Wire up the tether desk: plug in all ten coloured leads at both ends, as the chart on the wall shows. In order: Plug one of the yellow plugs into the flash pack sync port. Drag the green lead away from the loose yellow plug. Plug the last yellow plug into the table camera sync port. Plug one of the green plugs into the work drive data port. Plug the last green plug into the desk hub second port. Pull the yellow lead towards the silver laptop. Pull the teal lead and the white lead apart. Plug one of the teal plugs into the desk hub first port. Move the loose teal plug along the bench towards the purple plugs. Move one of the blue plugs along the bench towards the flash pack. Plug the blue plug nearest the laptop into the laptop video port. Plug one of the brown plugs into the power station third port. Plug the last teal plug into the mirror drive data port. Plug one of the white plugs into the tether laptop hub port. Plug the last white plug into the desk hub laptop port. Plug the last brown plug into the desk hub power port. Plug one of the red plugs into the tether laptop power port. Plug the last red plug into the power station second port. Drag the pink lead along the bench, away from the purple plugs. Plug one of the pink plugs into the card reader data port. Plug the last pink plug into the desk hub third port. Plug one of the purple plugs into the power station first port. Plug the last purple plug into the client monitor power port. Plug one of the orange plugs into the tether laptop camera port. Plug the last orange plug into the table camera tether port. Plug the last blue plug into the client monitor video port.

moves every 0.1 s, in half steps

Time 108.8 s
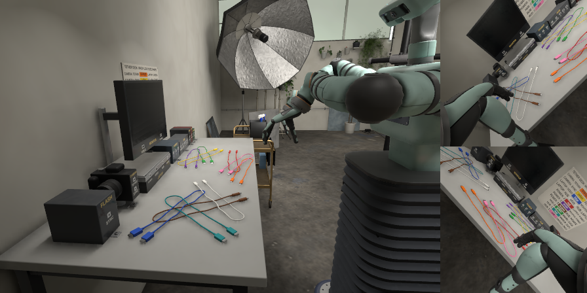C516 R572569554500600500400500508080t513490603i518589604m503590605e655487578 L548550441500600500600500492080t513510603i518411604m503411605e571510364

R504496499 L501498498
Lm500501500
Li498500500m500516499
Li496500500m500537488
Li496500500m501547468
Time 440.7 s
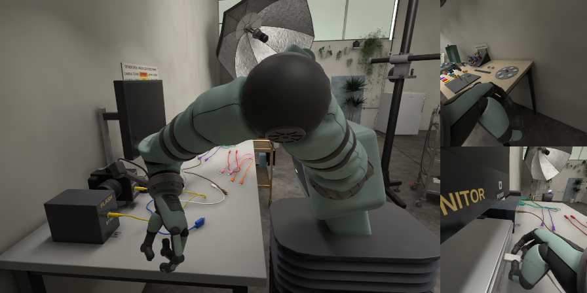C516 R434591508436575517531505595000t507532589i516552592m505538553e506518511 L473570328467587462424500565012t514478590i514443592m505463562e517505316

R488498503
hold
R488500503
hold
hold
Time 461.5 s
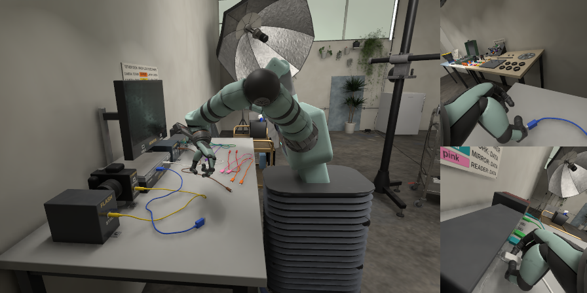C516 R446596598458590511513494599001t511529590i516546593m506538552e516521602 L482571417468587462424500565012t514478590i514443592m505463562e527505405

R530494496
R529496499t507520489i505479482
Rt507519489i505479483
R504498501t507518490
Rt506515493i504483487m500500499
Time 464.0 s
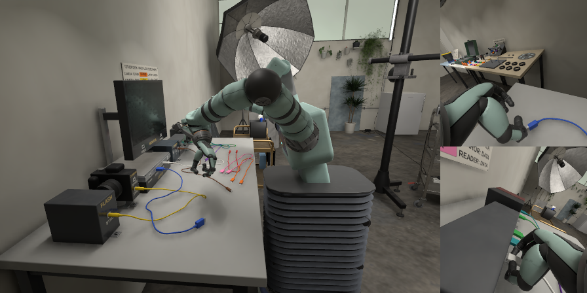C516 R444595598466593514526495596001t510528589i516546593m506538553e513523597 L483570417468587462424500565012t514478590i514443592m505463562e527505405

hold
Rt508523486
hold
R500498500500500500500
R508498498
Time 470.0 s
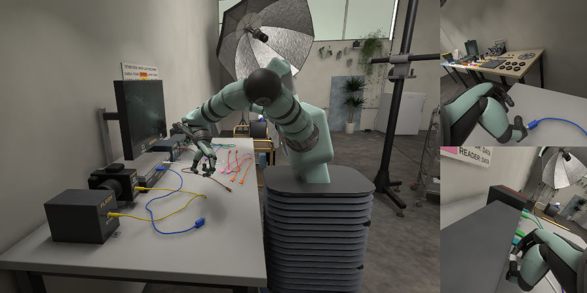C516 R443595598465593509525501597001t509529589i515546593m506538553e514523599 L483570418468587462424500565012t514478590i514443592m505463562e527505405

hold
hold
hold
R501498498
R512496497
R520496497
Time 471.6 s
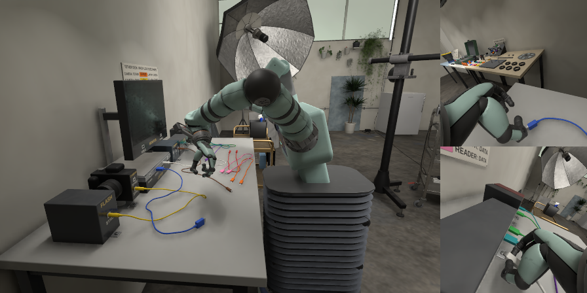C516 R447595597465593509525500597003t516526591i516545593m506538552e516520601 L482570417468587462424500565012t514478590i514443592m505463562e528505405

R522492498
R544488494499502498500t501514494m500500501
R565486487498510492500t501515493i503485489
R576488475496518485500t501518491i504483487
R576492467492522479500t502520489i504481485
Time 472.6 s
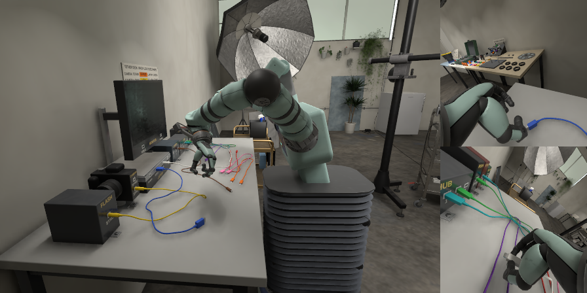C516 R480593582492600504552501585002t512527591i516545593m506538553e519514602 L482570417468587462424500565012t514478590i514443592m505463562e527505405

R570500458486526479500t506525484i506477479
R568504461486524479500
R561522465484524479500
R550540472485524481500
R531544485489516489500
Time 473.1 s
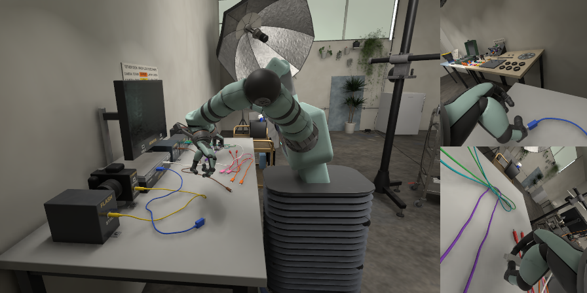C516 R497599571510599491570500571001t511527590i516545592m506538553e518520606 L482570417468587462424500565012t514478590i514443592m505463562e527505405

R512542497
R504528499497502497500t507523486i506478481
R502514499t506520489i504481485m500500499
R502508499t506515492i504484489m500500498
Rt506513494i503487491m500500499
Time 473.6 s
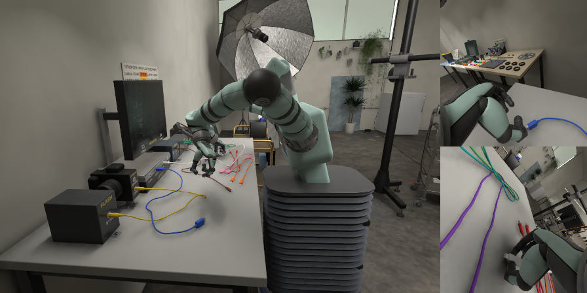C516 R498606570512598488572500569002t511527591i516545592m506538552e516526607 L482570417468587462424500565012t514478590i514443592m505463562e528505405

R502502501t506516492i504485489
Rt505519490i504483487m500500501
Rt505522488i504482486
Rt506524486i505480484
Rt506524485
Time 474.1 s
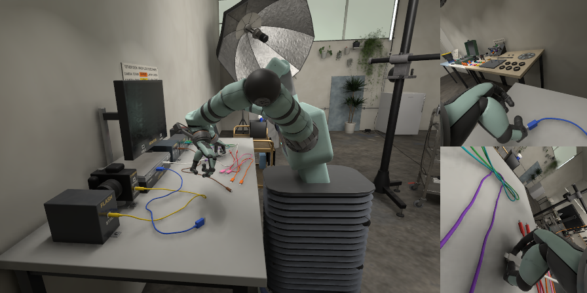C516 R498606570512598488572500569002t512526591i516545592m506538552e516526607 L482570417468587462424500565012t514478590i514443592m505463562e527505405

Rt503513494i502489493
Rt500499500i500499500
Ri500501500
Rt501498500i500501500
Rt501498500i500502500
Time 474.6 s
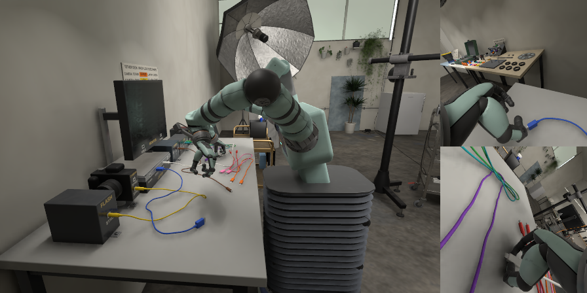C516 R498606570512598488572500569005t511524591i516546592m506538552e516526607 L482570417468587462424500565012t514478590i514443592m505463562e527505405

Rt500497499i499503500
Rt501492500i498513500m500499504
Rt502493500i498514500m500498506
Rt502497500i498513500m500499507
Rt502501500i499508500m500500505
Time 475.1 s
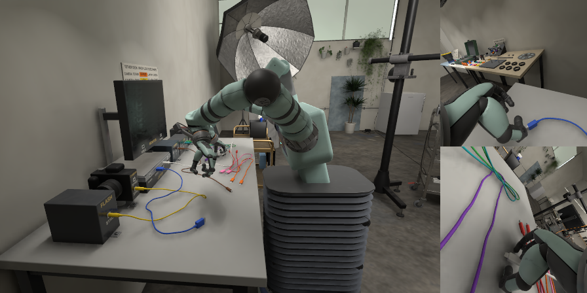C516 R498606571512598488572500569018t513517591i514559591m506536558e516526607 L482570417468587462424500565012t514478590i514443592m505463562e527505405

Rt501503500i500501501m500500505
Rt501507498i501491498m500500501
Rt501512496i502485495m500500498
Rt501514495i503484494
Rt501511496m500500497
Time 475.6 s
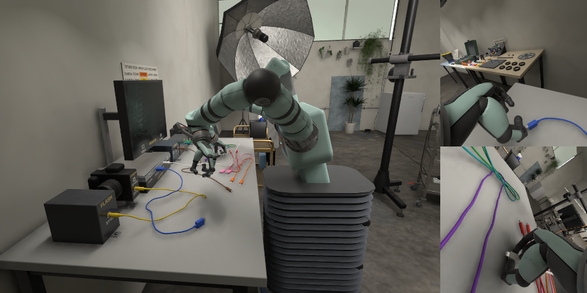C516 R498607571512598488572500569003t514527588i516550587m506537559e516526607 L482570417468587462424500565012t514478590i514443592m505463562e527505405

R502492499501500502500t501506499i501495500m500500497
R502476499t500501501i500498501
R504462499503500505500t499496502i499502502m500500497
R508468498514500513500t500494501i499504501
R507480496522500521500t500495501m500500499
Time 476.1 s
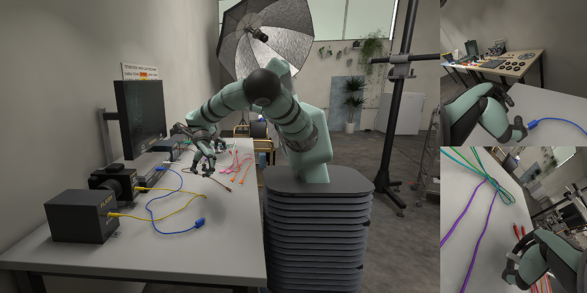C516 R499601570507600493572500569006t514525590i515552591m506537555e518522607 L482570417468587462424500565012t514478590i514443592m505463562e528505405

R507486494525500524500i499504501m500500502
R509488494525500524500t500498501i499504501m499500508
R511488493525500524500m500499506
R512490491525500524500m500500505
R512492491523500525500
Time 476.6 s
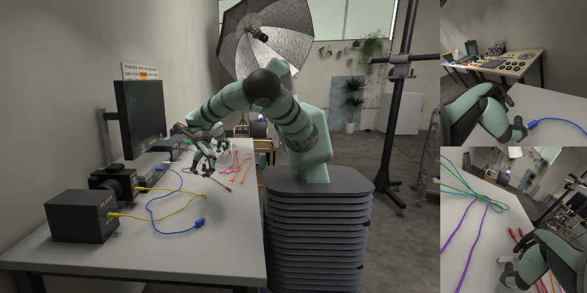C516 R500598569483597517572500570012t514522591i514557592m505536562e516518599 L482570417468587462424500565012t514478590i514443592m505463562e527505405

R512492491523500525500
R512494491525500524500
R512494491525502522500
R512494491525502522500
R512494492523500523500
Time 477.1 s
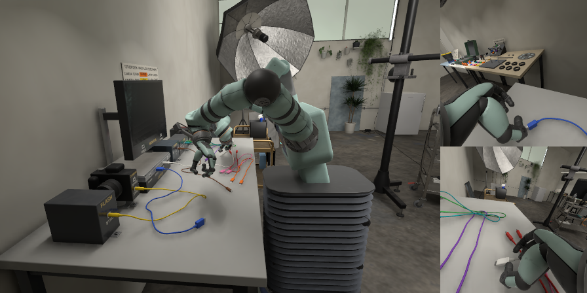C516 R502596567462584539572500569012t514522591i514557592m505536563e512517587 L482570417468587462424500565012t514478590i514443592m505463562e527505405

R509496494517500518500
R507496496511500511500
R506496498508500506500
R504498499505500503500
R502498501
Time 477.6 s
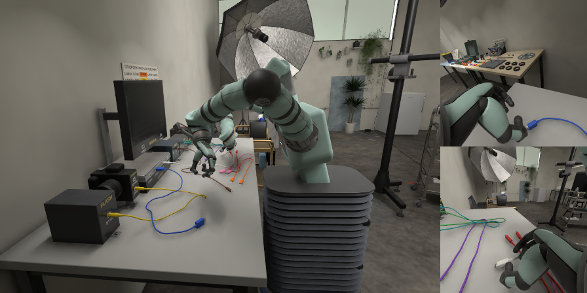C516 R503596566454574548572500569012t514522591i514557592m505536563e510517580 L482570417468587462424500565012t514478590i514443592m505463562e527505405

R502498501501500502500
hold
hold
hold
R502476501
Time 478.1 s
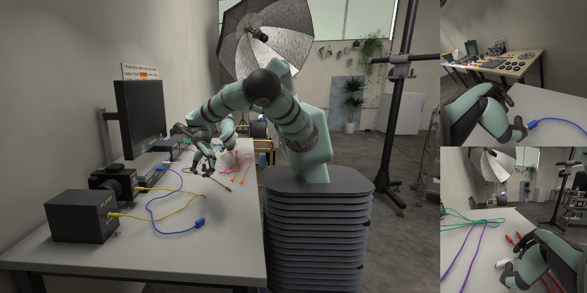C516 R503595566453574548572500569012t514522591i514557592m505536563e510517580 L482570417468587462424500565012t514478590i514443592m505463562e527505405

R501456498500498500500
R504456484500488500500
R505466474500476500500
R502476470500470500500
R502484470500466500500
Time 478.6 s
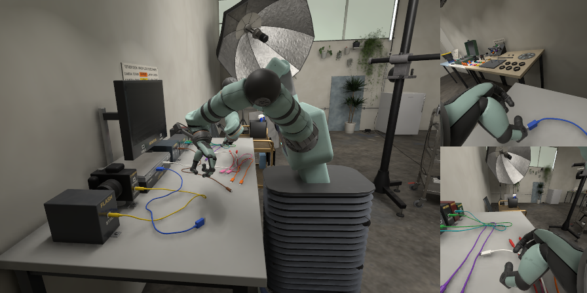C516 R503586559445574538557500582012t514522591i514557592m505536563e514508576 L482570417468587462424500565012t514478590i514443592m505463562e527505405

R502488470500466500500
R503488472499468498500
R504490478499474498500
R502492485500482500500
R502496493
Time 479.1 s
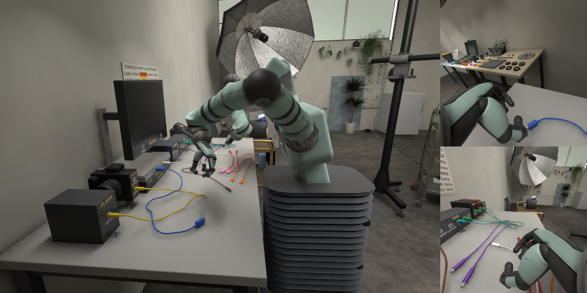C516 R503584552438574524536500593012t514522591i514557592m505536563e516504570 L482570417468587462424500565012t514478590i514443592m505463562e527505405

hold
hold
hold
hold
B497496500
B489487500
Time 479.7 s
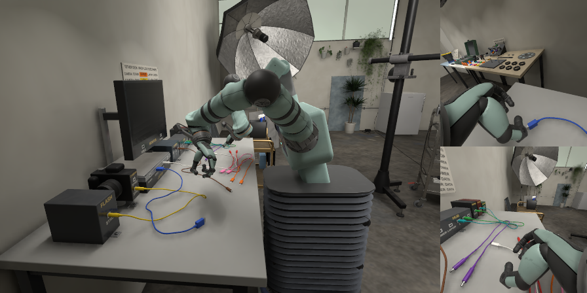C516 R503584553438575525536499593012t514522591i514557592m505536563e517504571 L483571418468587462424500565012t514478590i514443592m505463562e528505406

B481476500
B476470500
B477472500
B484480500
hold
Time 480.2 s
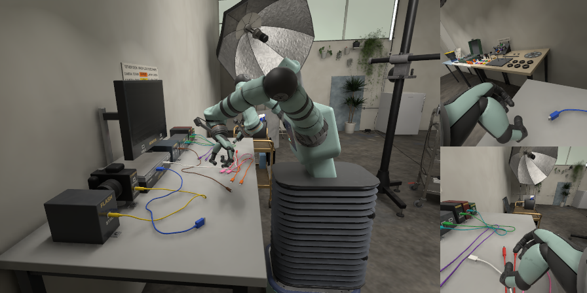C516 R517584567437574524536501593012t514522591i514557592m505536563e529504583 L497569432467586461424500565012t514478590i514443592m505463562e540505418

hold
hold
hold
hold
hold
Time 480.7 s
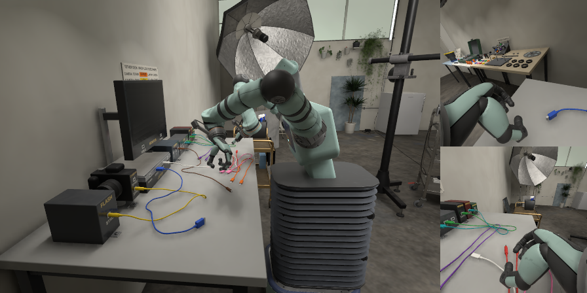C516 R516584565438574524536500593012t514522591i514557592m505536563e529504583 L495570430467587462424500565012t514478590i514443592m505463562e540505418

hold
hold
hold
hold
R493516506
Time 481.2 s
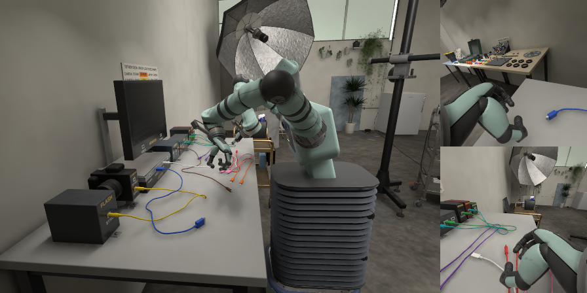C516 R515585565438574524536500593012t514522591i514557592m505536563e529504583 L495570430468587462424500565012t514478590i514443592m505463562e540505418

R484534510
R480538510
R479534508
R487522506
R495510505
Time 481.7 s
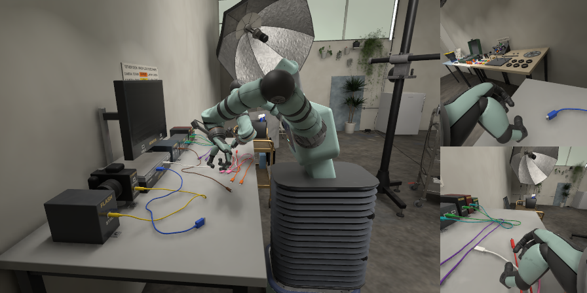C516 R510594567438574525536499593012t514522591i514557592m505536563e525511582 L495571430468587462424500565012t514478590i514443592m505463562e540505418

R501502504
R502500501
hold
R501498502
hold
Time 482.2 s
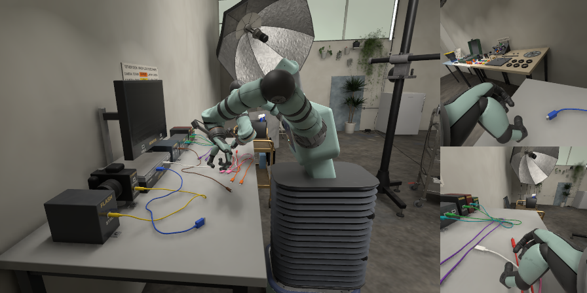C516 R510594567438574524536500593012t514522591i514557592m505536563e524511582 L495570430468587462424500565012t514478590i514443592m505463562e540505418

hold
hold
R503480503
R500462508500498500500
R487456530500494500500
R473464553499490502500
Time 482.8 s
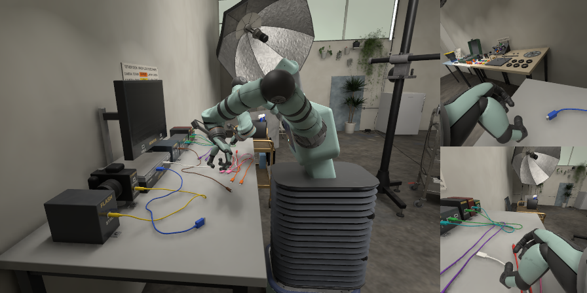C516 R508588570437575523534500594012t514522591i514557592m505536563e528506587 L495570430468587462424500565012t514478590i514443592m505463562e540505418

R459494557499486502500
R457522547501484502500
R465532530
R478528512
R490518503500498500500
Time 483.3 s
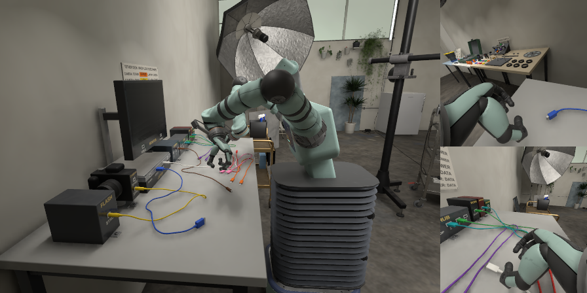C516 R498593580435574517525500597012t514522591i514557592m505536563e528507595 L495570430468587462424500565012t514478590i514443592m505463562e540505418

R496508501
R499504502
hold
hold
hold
hold
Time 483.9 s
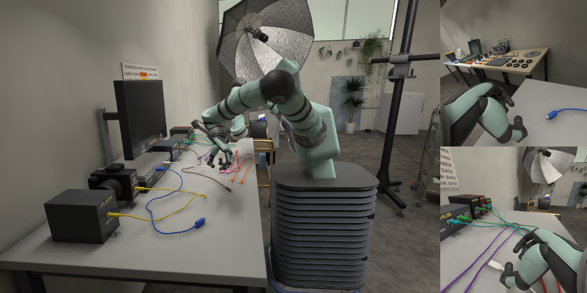C516 R497594580435574516524501597012t514522591i514557592m505536563e527508595 L495570430468587462424500565012t514478590i514443592m505463562e540505418

R493508504500502500500
R483518507502504499500
R475526509502504499500
R472530510500504500500
R473526509
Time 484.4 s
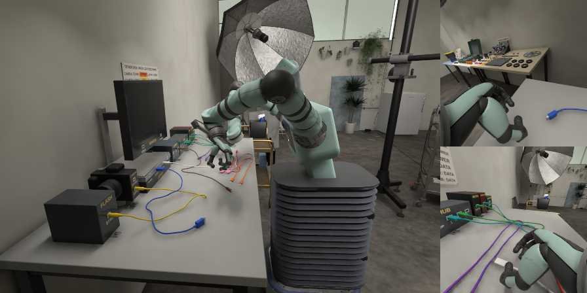C516 R492600582436574519528499596012t514522591i514557592m505536563e524514594 L495570430468587462424500565012t514478590i514443592m505463562e540505418

R481520507
R491518505
R499518502
R502514501
R502506501
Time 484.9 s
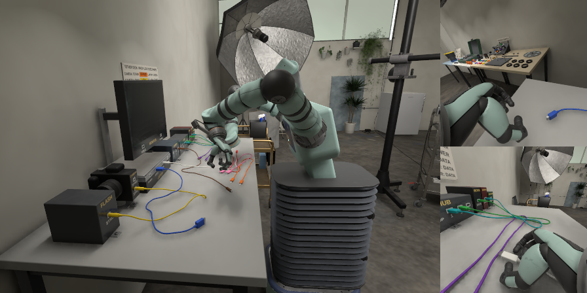C516 R489606583436574519528499596012t515522591i514557591m505536563e522518594 L495570430468587462424500565012t514478590i514443592m505463562e540505418

R502502501
hold
Rt499500500
Rm499501499
Rt499503500i500498501
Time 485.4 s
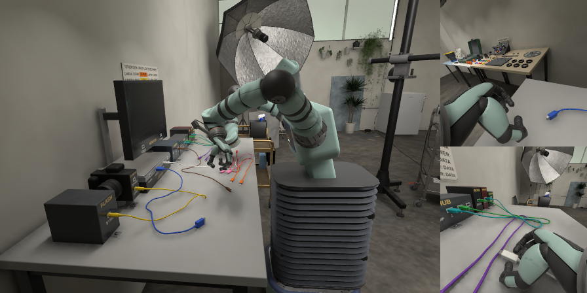C516 R489606583436574519528499596012t515522590i514557591m505537562e522519594 L495570430468587462424500565012t514478590i514443592m505463562e540505418

Rt499505500i500496500
Rm500500501
Ri500495500
hold
Ri500496501
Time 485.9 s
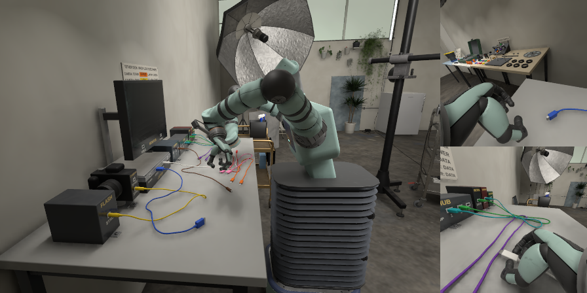C516 R489606583436574519528499596005t515526590i515552591m505537562e522519594 L495570430468587462424500565012t514478590i514443592m505463562e540505418

Rt499502500i500496500
Ri500496500
Rt499500500i500501500
Rt500507496i501492496m500500499
Rt501516491i503484490m500500497
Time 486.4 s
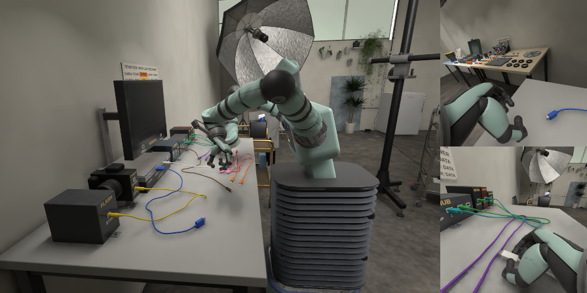C516 R489606583436574519528499596002t515528590i515550591m505537561e522519594 L495570430468587462424500565012t514478590i514443592m505463562e540505418

Rt503522486i505479485
Ri505479485m500500497
Rm500500497
Rt502522485i505479485
Rm500500497
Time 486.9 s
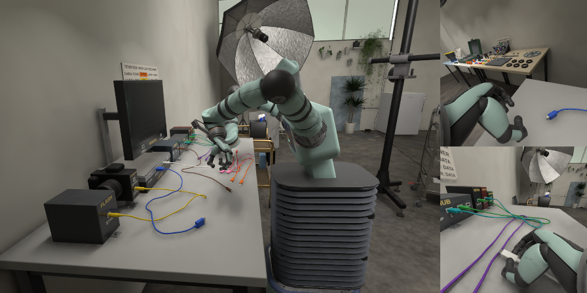C516 R489606583436574519528499596002t516528590i515549591m505537557e522519594 L495570430468587462424500565012t514478590i514443592m505463562e540505418

hold
R502498501
R508490500m500500498
R517478495
R542462489t501519487i504481487m500500498
R560448486t500515490i503485490m500500498
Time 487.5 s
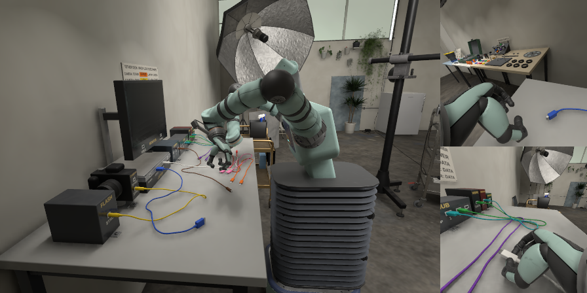C516 R493602581436574519527500596002t516529591i515549592m505537554e524515594 L495570430468587462424500565012t514478590i514443592m505463562e540505418

R540430493499498498500t500511493i503488493m500501498
R501422504499494496500t500514492i503486491
R457448518500492494500t501516490i504484489
R425480529500490492500i504485490e509500535
R411502532500490492500t500511494i502488493e496518532
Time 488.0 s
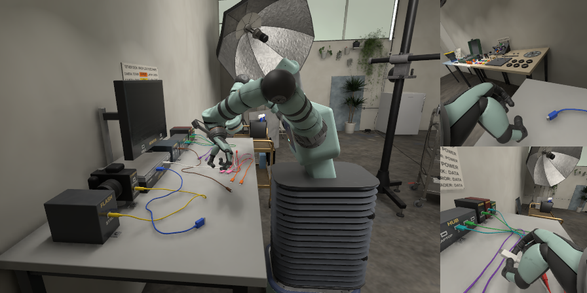C516 R489588583438577514521499598002t516528590i515549591m505538552e531504600 L495570430468587462424500565012t514478590i514443592m505463562e540505418

R410510535498490494500t500514492i503486491e490528523
R410514535498488494500t501516490i503484489m500500501
R411514532500488494500t502518489i501482487
R411512532501488496500t503520487i504480485
R415514531499488496500t503522485i505479484
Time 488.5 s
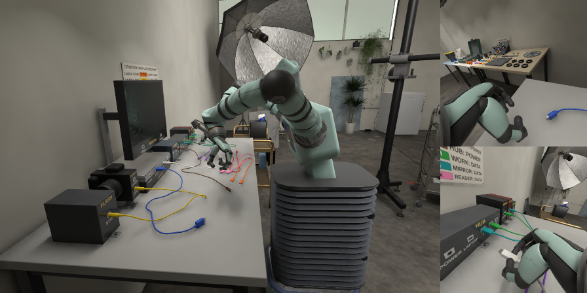C516 R464593592443582508512498599002t516528590i515549591m505538553e528512605 L495570430468587462424500565012t514478590i514443592m505463562e540505418

R433512526
R453506519500496500500
R474502511
R489500505
R497500503t502521486i505480485
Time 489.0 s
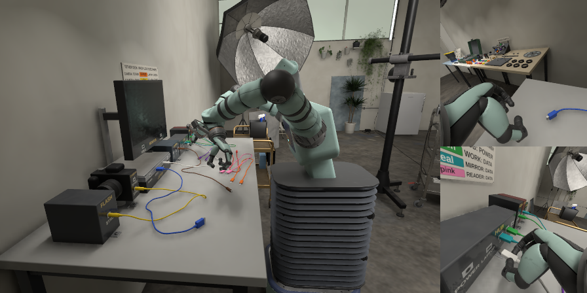C516 R452595596444583506508498600002t516528591i515549592m505538553e525518605 L495570430468587462424500565012t514478590i514443592m505463562e540505418

Rt501517489i504484488m500500499
R501498502t501513493i503487492m500501498
Rt500510494i502490493m500500499
hold
Rm500500501
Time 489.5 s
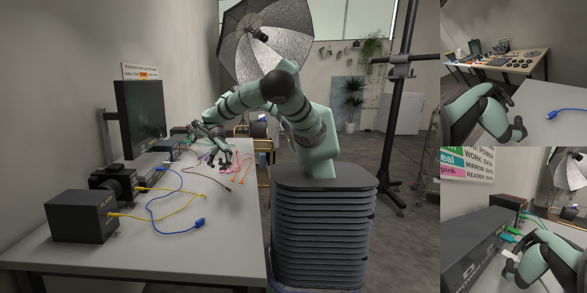C516 R451595597444583506508498600003t516528590i515549591m505538551e525519605 L495570430468587462424500565012t514478590i514443592m505463562e540505418

hold
hold
R496498499499502496500
R489498497498506494500
R485496498500506492500
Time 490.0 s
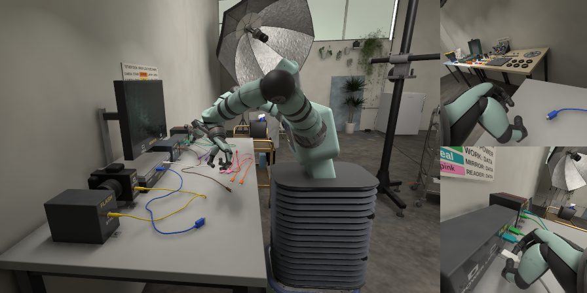C516 R449595596447585507511499599003t516528590i515549591m505538552e524520603 L495570430468587462424500565012t514478590i514443592m505463562e540505418

R487496497500506492500i502490494
R492498500
R494498502t501513494i503488493
R494496502t501511495i502490494
R492496502498504501500
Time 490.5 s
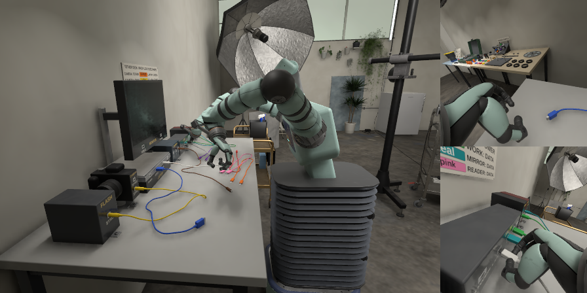C516 R446595596450586508513499599003t516528590i515549591m505538552e522522600 L495570430468587462424500565012t514478590i514443592m505463562e540505418

R490496501496508501500t501512494i503489493
R488496501496508501500t501514493i503487492
Rt502517491i503485490
R494498502t503519489i504483488
Rt504521487i505481486
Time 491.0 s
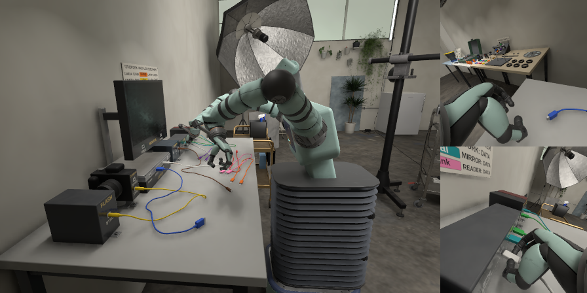C516 R445595596450586508518501598003t514528590i515549591m505538552e521524599 L495570430468587462424500565012t514478590i514443592m505463562e540505418

Rt504522486i505479484
hold
R495498505504490501500
R494498508508480500500
R491496506
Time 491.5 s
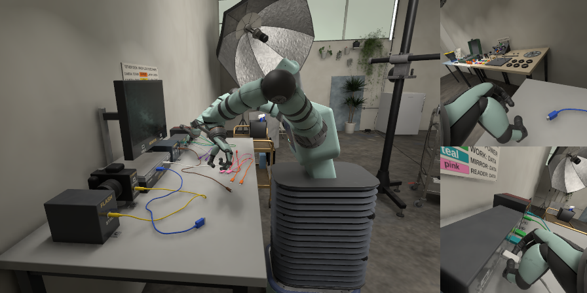C516 R445595596449586507510497599003t514528590i515549591m505538552e522523600 L495570430468587462424500565012t514478590i514443592m505463562e540505418

R488496503501498502500
R486498502499504502500
R486498502t506523485
R490498503500502500500
Rt505522485
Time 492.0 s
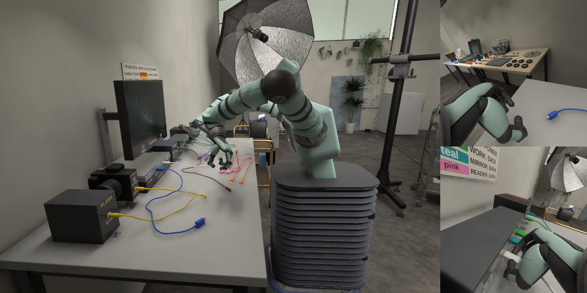C516 R444595597449586508512498599003t513528590i515549591m505538552e521524599 L495570430468587462424500565012t514478590i514443592m505463562e540505418

hold
hold
R496496501t503512493i503488493
R498496501t501500500i500499500
R501498502t500499500i500501500
